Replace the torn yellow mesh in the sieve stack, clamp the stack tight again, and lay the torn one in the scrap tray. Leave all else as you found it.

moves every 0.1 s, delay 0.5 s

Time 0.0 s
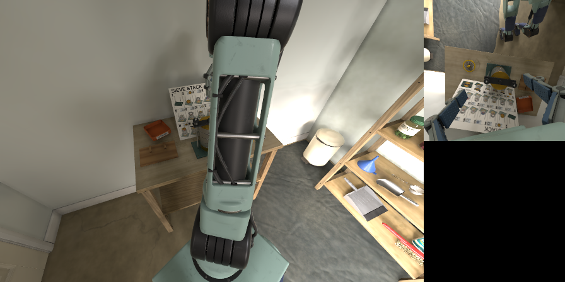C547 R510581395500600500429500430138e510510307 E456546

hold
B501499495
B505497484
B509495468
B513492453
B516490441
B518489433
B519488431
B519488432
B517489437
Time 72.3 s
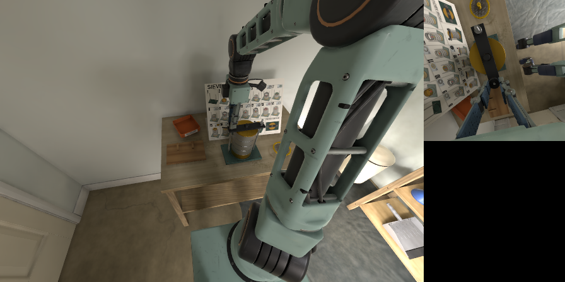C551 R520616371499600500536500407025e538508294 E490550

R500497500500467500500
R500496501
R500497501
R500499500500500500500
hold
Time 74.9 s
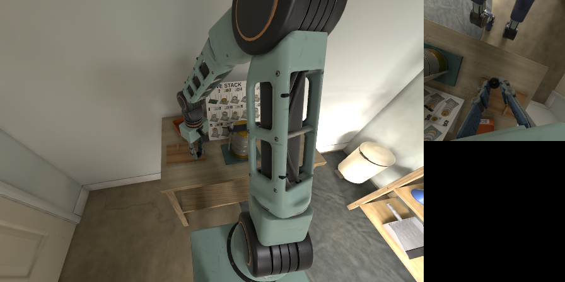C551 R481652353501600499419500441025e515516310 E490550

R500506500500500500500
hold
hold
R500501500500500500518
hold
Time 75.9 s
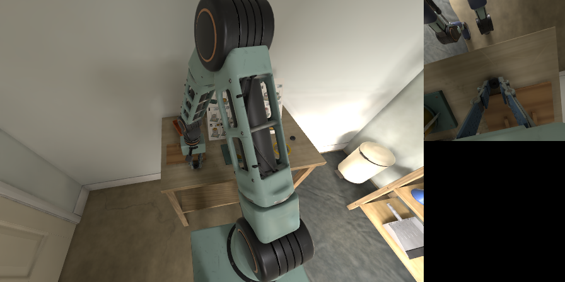C551 R480669352500600500402500482028e507523317 E490550

R500482500
R501469500500494500506
R503457502500482500500
R508449504500474500500
R513448506500471499500
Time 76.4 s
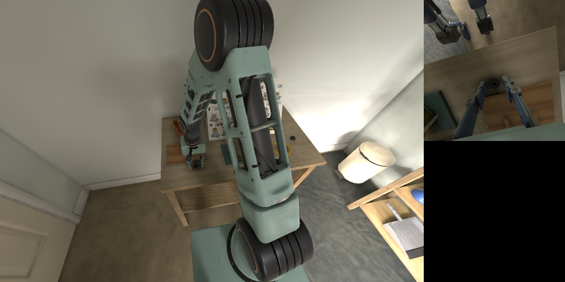C551 R480668352500600500402500481043e508523316 E490550

R517450508499471499500
R521452510499471500500
R525453513499471500500
R529456514499471500500
R532460516499471500500
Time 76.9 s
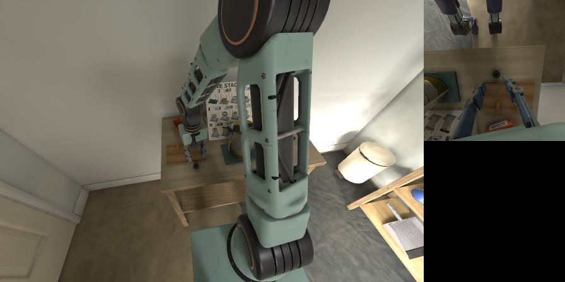C551 R483645353500600501413500450049e518512303 E490550

R537462518500471500500
R540466519500471499500
R542472520499471499500
R540484520499471499500
R534499517500472500500
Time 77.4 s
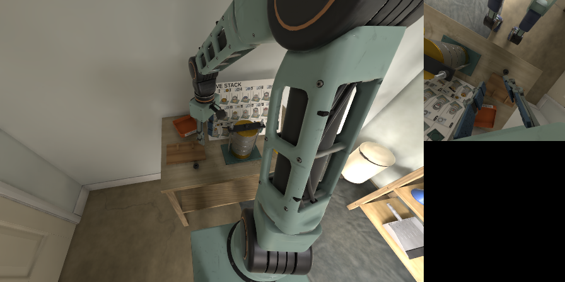C551 R497620360499600500452500412049e528506290 E490550

R524513511500476500500
R512525505500484499500
R503528502500492499500
R500521500
R500512500
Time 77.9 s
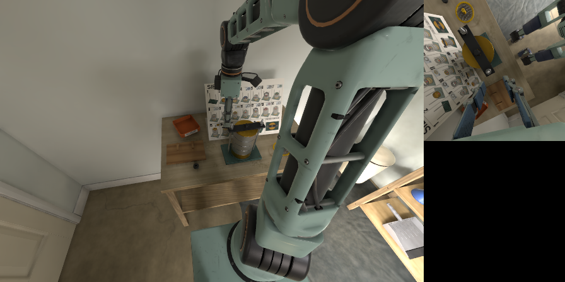C551 R517609370499600500504500400049e533506290 E490550

hold
hold
R500500500
hold
hold
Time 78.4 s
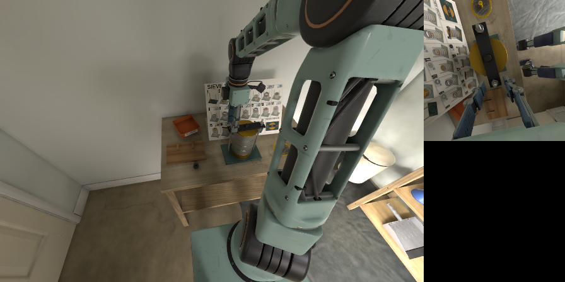C551 R520620372500600499519499402049e535509296 E490550

R500500499
R500500499500500500460
hold
hold
hold
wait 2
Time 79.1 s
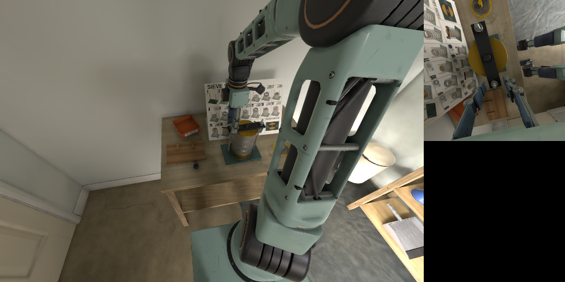C551 R520620371500600500519500402048e535508296 E490550

hold
hold
R500494500
R500485500
R499477500500501500500
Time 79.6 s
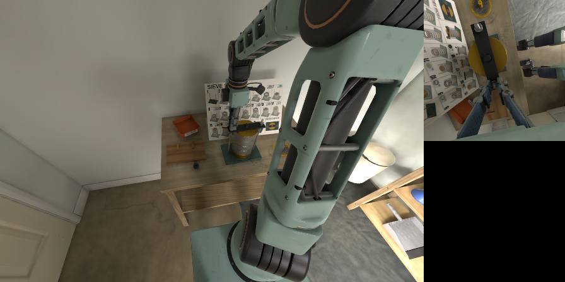C551 R520620371500600500519500402017e535508296 E490550

R497474500500504500500
R488482500500508500500
R474497499500512500500
R464514499500515500500
R459526499500516500500
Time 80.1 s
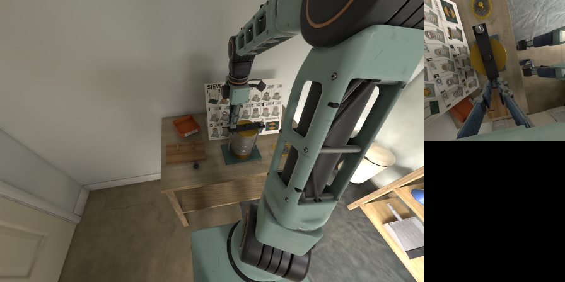C551 R520614371500600500519500402017e535507293 E490550

R460533500500515500500
R462538499500515501500e493510525
R467542499501516501500
R472544499501516501500
R475547499501516500500
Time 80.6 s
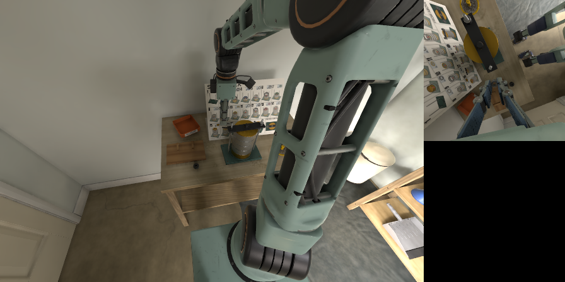C551 R506616371500600500496500400017e531508296 E490550

R480549500501516500500
R486550499501516500500
R491549500501515501500
R495543500501513501500
R498532500500508500500
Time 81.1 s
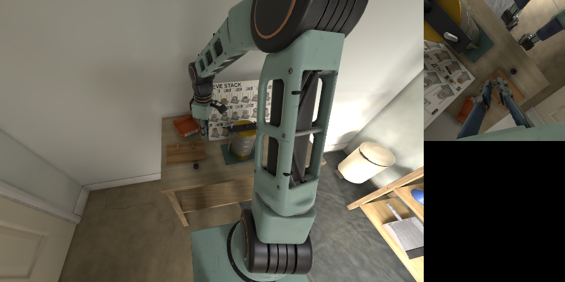C551 R489639370500600499467500406017e524516310 E490550

R500521499500504500500
R501514500
R500508500
R500503500
hold
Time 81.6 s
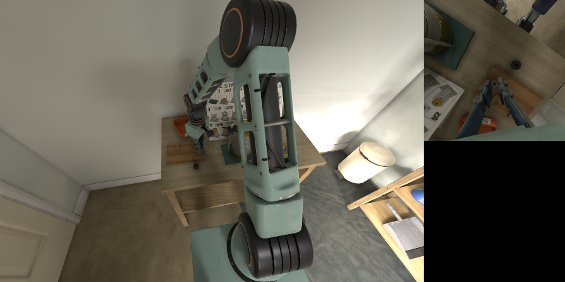C551 R484663370500600499445500417017e516526323 E490550

hold
R500501500500500500518
hold
hold
hold
R500494500500500500515
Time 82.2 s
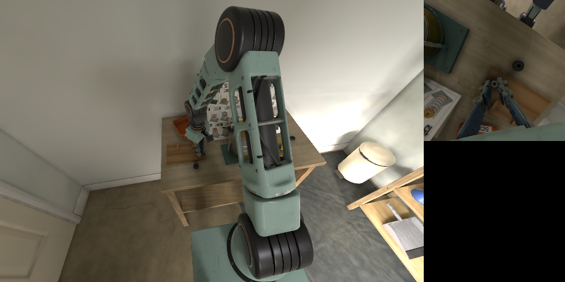C551 R484667370500600500443500417017e515528325 E490550

R500483500500499500500
R501469500500496500500
R503457500500492500500
R507449501500489500500
R512447502500489500500
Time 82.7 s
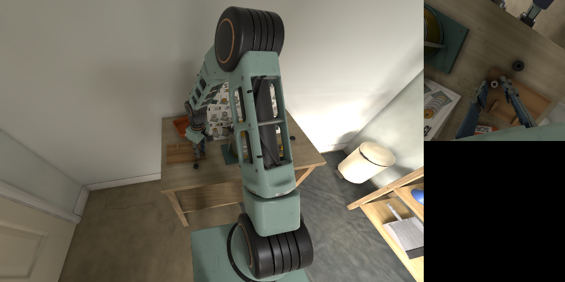C551 R484667370500600500443500418037e515528324 E490550

R517450502499489500500
R522451503499489500500
R528454503499489500500
R533458503499489500500
R538462504499488500500
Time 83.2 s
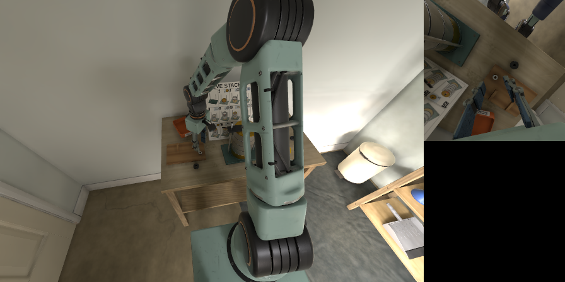C551 R486646370500600501454501411050e522517312 E490550

R543466505500488499500
R546472505499489499500
R549476505499489500500
R551482505499489500500
R552487505500489500500
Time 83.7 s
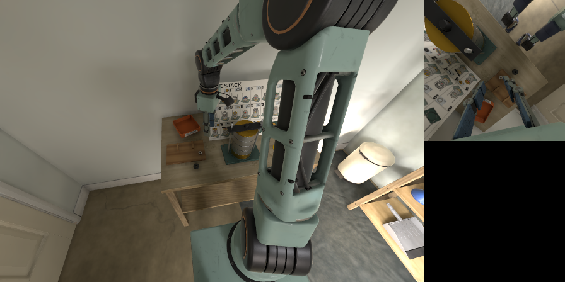C551 R503619372499600500476500403050e530509298 E490550

R553493506500489499500
R553498506500489499500
R550506505500489499500
R542513504500489500500
R528520503500491500500
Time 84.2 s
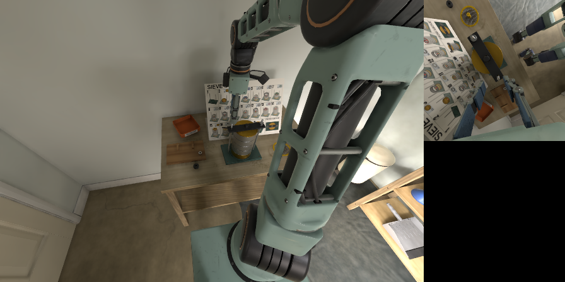C551 R526608375499600500495500400050e537507293 E490550

R513526501500495499500
R502526500500498499500
R499519500
R500512500
hold
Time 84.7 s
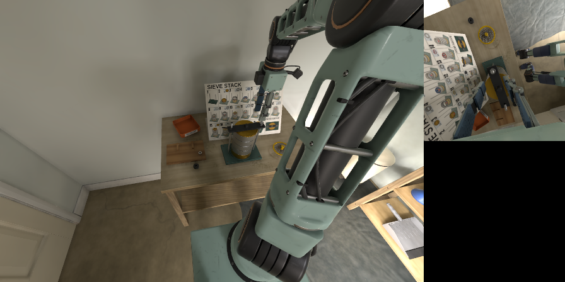C551 R552610378499600500516500401050e544510297 E490550

hold
hold
hold
R500500500500500500460
R500500500500500500460
